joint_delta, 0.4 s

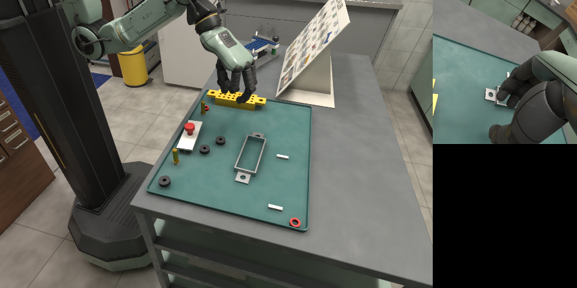R joints -2 -1 123 -13 -88 20, 542 -10 999, 0 1 -100, 93 -36 0, 39, tips 19 27 148, 31 85 150, 8 85 150, -13 48 80. Torso joints 768. Camera 703 -604 1370, -24 70 -68, 94 34 1

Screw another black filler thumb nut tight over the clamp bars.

R628490480569550397501t500500500i500500500m499500500r500500499
